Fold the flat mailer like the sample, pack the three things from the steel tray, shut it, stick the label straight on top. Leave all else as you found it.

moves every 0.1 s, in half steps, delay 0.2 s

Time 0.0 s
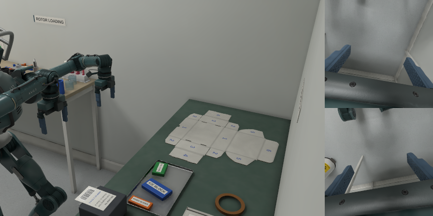C526 R396661522501600501543499590110e362615455 L433667603500600500543500590110e387633659

hold
R500496500 L500496500
R500488500e500488500 L500488500e500488500
R500478500e500476500 L500476500e500476500
R500468500e500466500 L500466500e500466500
R500458500e500460500 L500458500e500460500
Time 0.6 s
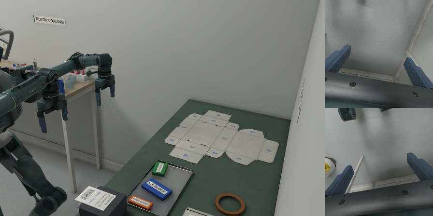C526 R396658522501600501543499590110e362613455 L433664603500600500543500590110e387630659

R500448500e500454500 L500450500e502454500
R500450500e500454500 L500452500e500454500
R500454500e500456500 L500454500e500456500
R500458500e500458500 L500458500e500458500
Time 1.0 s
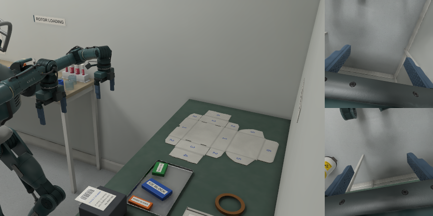C526 R396649522501600501543499590110e362606455 L433655603500600500543500590110e387623659

R500460500e500458500 L500460500e500458500
R500460500e500458500 L500460500e500458500
R500458500e500458500 L500458500e500458500
R500458500e500458500 L500458500e500458500
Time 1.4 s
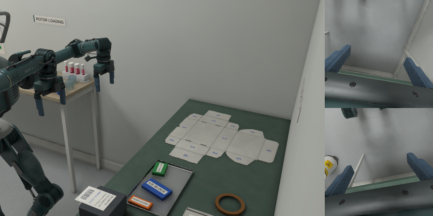C526 R396638522501600501543499590110e362594455 L433644603500600500543500590110e387611658

R500456500e500456500 L500456500e500458500
R500456500e500456500 L500458500e500456500
R500458500e500458500 L500458500e500456500
R500460500e500460500 L500458500e500458500
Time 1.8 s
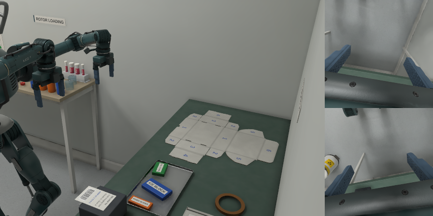C526 R396628522501600501543499590110e362584455 L433634603500600500543500590110e387602658

R500458500e500458500 L500458500e500460500
R500458500e500458500 L500460500e500458500
R500462500e500460500 L500462500e500460500
R500470500e500464498 L500468500e498464500
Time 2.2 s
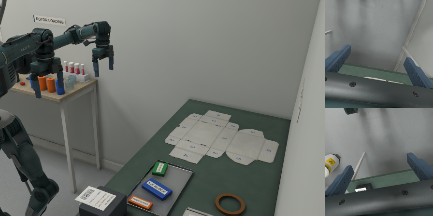C526 R396619522501600501543499590110e362575455 L433625603500600500543500590110e387592658

R500478500e502472498 L500480500e498472502
L500490500e500486500
hold
hold
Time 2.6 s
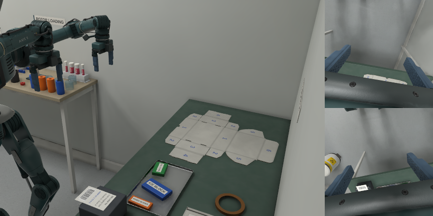C526 R396614522501600501543499590110e363569455 L433620603500600500543500590110e387586659

hold
hold
hold
B502502500
B506505500
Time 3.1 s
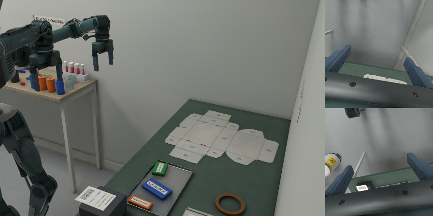C526 R396614522501600501543499590110e362569455 L433620603500600500543500590110e387586659

B510509500
B515513500
B520517500
B524520500
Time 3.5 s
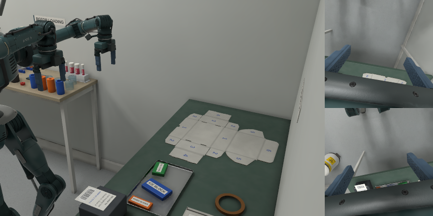C526 R400614523501600501543499590110e365569456 L437620604500600500543500590110e390586660

R502500500 B527524500
B531527500
B534530500
B537532501
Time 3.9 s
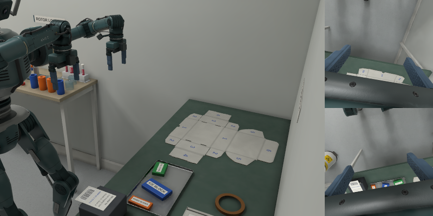C526 R414614527501600501543499590110e378569459 L451620608500600500543500590110e403586663

B539533501
B541535500
B542537500
B543537500
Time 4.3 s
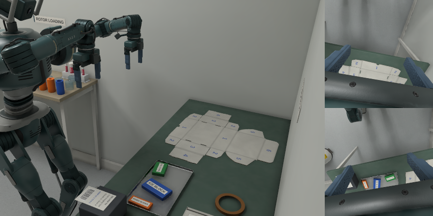C526 R439614534501600501542499591110e405569467 L475620615500600500543500590110e429586671

B543537500
B543537500
B542537500
B541536501
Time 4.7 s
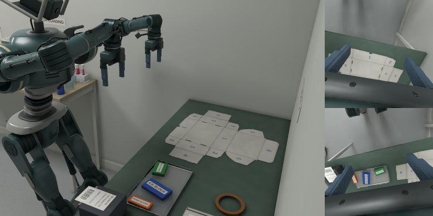C526 R463614541501600501542499591110e429569474 L500620622500600500543500590110e453586678

B539534501
B537532500
B534529500
B531527500
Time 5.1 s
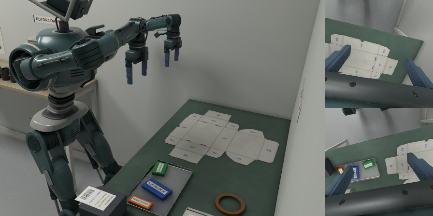C526 R486614548501600501542499591110e452569481 L522620629500600499543500590110e476586684

B528524500
B524521500
B520517500
B515514500
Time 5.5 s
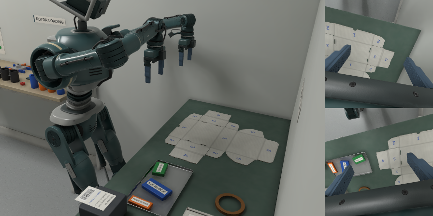C526 R500614552500600501542499591110e465569484 L537620633500600499543500590110e488586688

B511510500
B507505500
hold
hold
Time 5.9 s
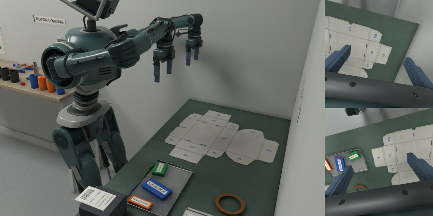C526 R509614555500600501542499591110e475569487 L545620636500600499543500590110e498586691

hold
hold
hold
hold
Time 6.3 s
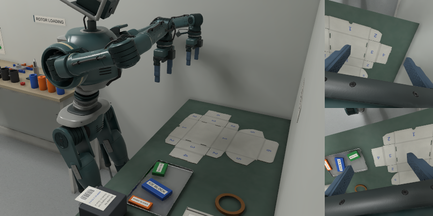C526 R508614554501600501542499591110e475569487 L545620635500600500543500590110e498586691

hold
E498504
E489519
E477538
E472547
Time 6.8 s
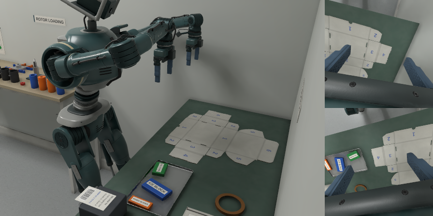C526 R508614554501600501542499591110e475569487 L545620635500600500543500590110e498586691

E478537
hold
hold
hold
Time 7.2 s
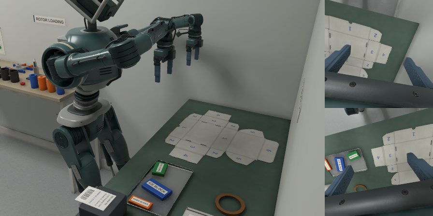C526 R508614554501600501542499591110e475569487 L545620635500600500543500590110e498586691

hold
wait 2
R527536492498500494460 L528534487498500499460
R556572483497500490500 L555566473497502497500
R568586482497500489500 L565578468497502497500e533494478
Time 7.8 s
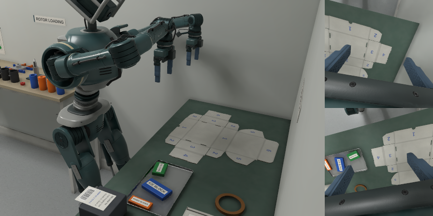C526 R509615554501600501542499591110e475570487 L546621635501600499543500590110e499586690

R566582482498502488500 L565578468496502495500
R564582483498502488500 L562578469494502494500
R564582483496500487500e511534507 L564576468
R564582483496500487500 L566578470496500495500
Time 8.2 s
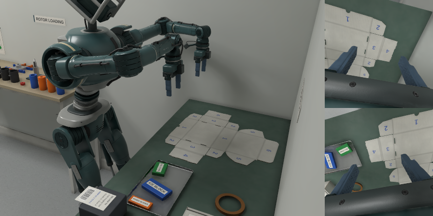C526 R523633550510600498543498590079e478580487 L559638628503600497544502590077e508584684

R566582482498500486500 L565578468494502494500e544512458
R566582482498500486500 L564578468494502494500
R564582483496502487500 L564578468494502495500
R563582481497502489500 L564576468494502495500
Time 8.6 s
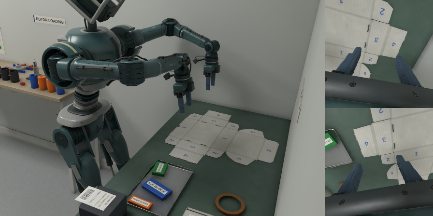C526 R536650546518598495543497590070e480587489 L572653622506600493544504590070e515584676

R566582482498500488500 L565576468496500493500
R566582482498500486500e510550533 L565576466496500493500
R566582482496502487500e509550543 L565576466494502495500
R566582482496502487500e507554550 L565576468494502495500
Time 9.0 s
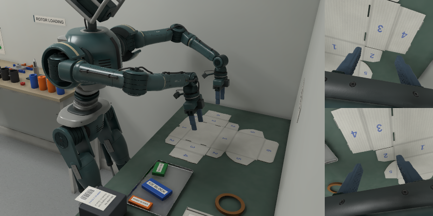C526 R550668542526596492543495590070e482598494 L586670615508599490545505589070e525590664

R560578484498500486500e505554551 L560570469496502493500
R537548491 L536544481
R514512498 L514514492
hold
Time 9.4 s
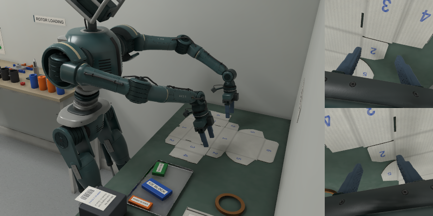C526 R563686537535593489543494590070e484610505 L599686608511598486546507588070e532602647

hold
R499526496 L498524499
R496546495 L494544495
R497542497 L496540495
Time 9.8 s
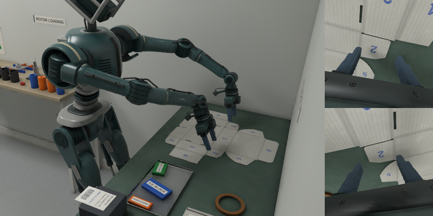C526 R565688537537592490543493590070e484613507 L601689607512598486546507588070e532605644

R500524500 L499524498
R500518500 L501518502
R500516500 L500516500
R500510500 L499510498
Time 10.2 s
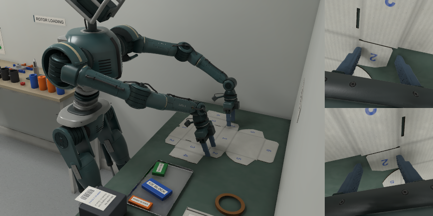C526 R565696536536593490543493590070e483616509 L600696607512598486546507588070e532609642

R500502500500502500500
hold
R500502500500500500500
hold
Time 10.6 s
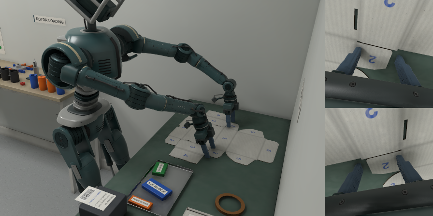C526 R564697536537592489543494590070e483618510 L601697607513598487546506589070e532610641

B499500500
B491499500
B476497501
R495502504 B461496502
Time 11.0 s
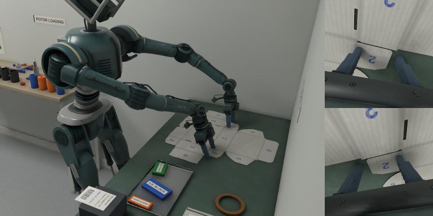C526 R564697536537592489543494590070e482617510 L600697607513598487546506589070e531610641

L485506507 B451495502
B447495502
B451495502
B461496502
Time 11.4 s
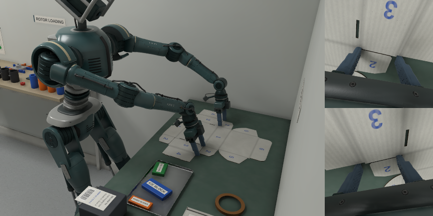C526 R548697543537592489542494590070e463618517 L584697613514598486547506588070e512610648

B475497501
B490499500
hold
hold
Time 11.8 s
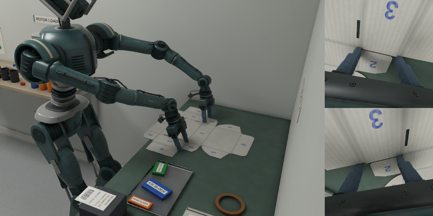C526 R533697549537592489542494590070e451618521 L568697619514598486546506589070e500610653

hold
hold
hold
R482504503506498513500 L474504503502498506500
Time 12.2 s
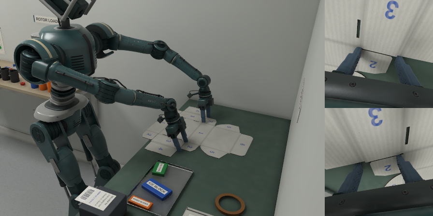C526 R533697548537592489542494590070e452618521 L568697619512598487545506589070e500610653

R462506505512496526500 L445506506503498512500
R447506503515496529500 L433506505504498513500
R442506500514496527500 L434506501504496513500
R444506494511496524500 L439506497502496514500
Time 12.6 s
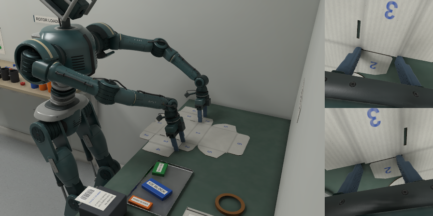C526 R527698549523597496541494591070e451618518 L560697620508599490544506590070e499606658

R448504486510498520500 L441506492502496514500
R459504474509500516500 L450506479e504490499
R471504467505502511500 L463506465500498508500
R476504461502502508500 L471506457
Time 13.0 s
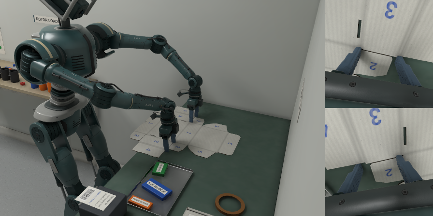C526 R516698546509599504540493591070e449618509 L549698618502600493542505591071e499603662

R478504461502500508500 L473506452498500507500
R479504458502500506500e488494466 L472506448498500507500
R482502461504500505500e489492468 L475506449
R488502474 L482506466
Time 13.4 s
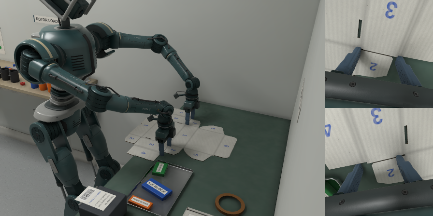C526 R512699539505600506541493591069e447618504 L544698611499600495541505591072e500603659

hold
hold
hold
R517504501 L510506493
R530506504 L521506494
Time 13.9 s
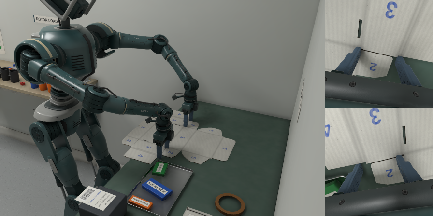C526 R510699535503600507541493591069e445617499 L542698607498600495541505591072e500603656

R533506507 L525508486
R528506510 L518508482
R521506515 L512508478
R517504516 L505506476
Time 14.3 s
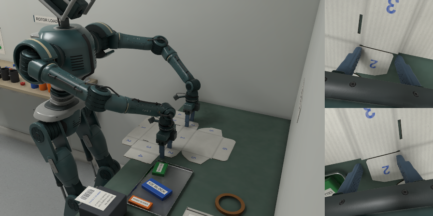C526 R513699535502600506542494591071e447618505 L544698606497600495540506591070e501604654

R513496515 L504498478
R507486510 L501490483
R505472511 L498476486
R505462517504498499496 L495462485496502501496
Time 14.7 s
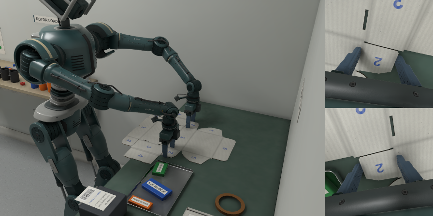C526 R516698537502600505542494591072e449618508 L546698603497600495540505591072e501604652

R510454528507498496500 L490452474492502502500e502470506
R516450539513500494485 L485450463487500506486
R516460541524500489500 L484462459476500511500
R515480545533498484480 L481484458467502516480
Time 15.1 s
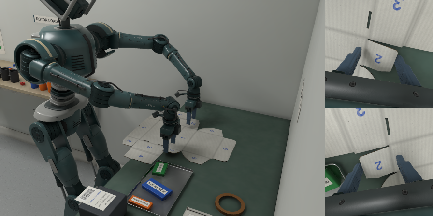C526 R517690538503600506542493591067e449613506 L545689602497600494541507591067e501598654

R515498545535498485500 L481502456465502516500
R520510553535498485487 L476514447465502516486
R521528556528498490500e498528509 L474532441471502515500
R521540558520498496500e505530532 L475548445481502512500
